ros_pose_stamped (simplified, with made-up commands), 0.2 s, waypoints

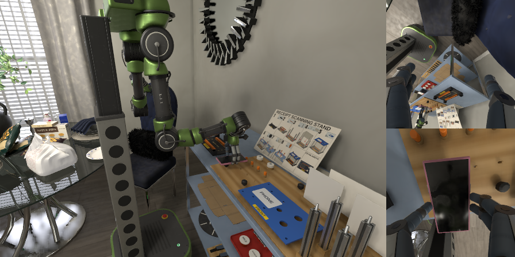R 426 -268 87, 0 0 -100, -21 -98 0, 69, tips 0 -43 145, 12 43 147, -12 43 147. L 242 561 253, 16 -29 -94, 88 48 0, 126, tips 0 75 145, 12 -74 147, -12 -74 147. Base. Camera -157 -971 582, 43 84 -34, 89 -46 -2
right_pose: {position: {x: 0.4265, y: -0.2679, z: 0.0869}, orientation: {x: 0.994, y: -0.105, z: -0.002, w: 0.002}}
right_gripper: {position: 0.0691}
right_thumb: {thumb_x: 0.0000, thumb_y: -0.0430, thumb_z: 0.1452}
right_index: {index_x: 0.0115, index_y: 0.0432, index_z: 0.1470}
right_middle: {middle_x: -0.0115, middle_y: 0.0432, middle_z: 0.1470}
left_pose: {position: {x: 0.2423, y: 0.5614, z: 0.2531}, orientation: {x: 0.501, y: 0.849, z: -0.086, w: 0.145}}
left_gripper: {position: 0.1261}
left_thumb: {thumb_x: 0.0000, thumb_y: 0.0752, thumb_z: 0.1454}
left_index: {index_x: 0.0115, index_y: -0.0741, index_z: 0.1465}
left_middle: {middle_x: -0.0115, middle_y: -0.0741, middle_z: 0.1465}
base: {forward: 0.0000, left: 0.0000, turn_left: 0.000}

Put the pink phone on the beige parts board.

right_pose: {position: {x: 0.4201, y: -0.3095, z: 0.0721}, orientation: {x: 0.971, y: -0.238, z: -0.003, w: 0.007}}
right_gripper: {position: 0.0548}
right_thumb: {thumb_x: 0.0000, thumb_y: -0.0308, thumb_z: 0.1441}
right_index: {index_x: 0.0115, index_y: 0.0339, index_z: 0.1465}
right_middle: {middle_x: -0.0115, middle_y: 0.0339, middle_z: 0.1465}
left_pose: {position: {x: 0.2416, y: 0.5617, z: 0.2531}, orientation: {x: 0.506, y: 0.846, z: -0.088, w: 0.144}}
